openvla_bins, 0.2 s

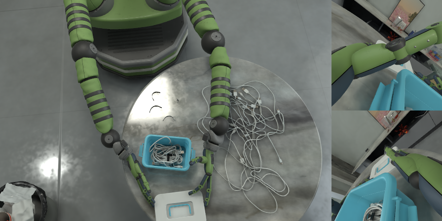R -12 246 1275, 98 14 16, -10 97 -23, 32, tips 63 122 85, 27 162 112, 4 177 115. L 76 270 1277, -81 53 27, -46 -85 27, 107, tips 144 -20 46, 24 -107 145, 4 -175 117. Camera 1777, -3 -36 -93

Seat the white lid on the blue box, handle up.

128 128 128 128 128 128 66 128 128 128 128 128 128 128 129 128 128 128 128 128 128 128 230 128 128 128 127 123 125 129 129 129
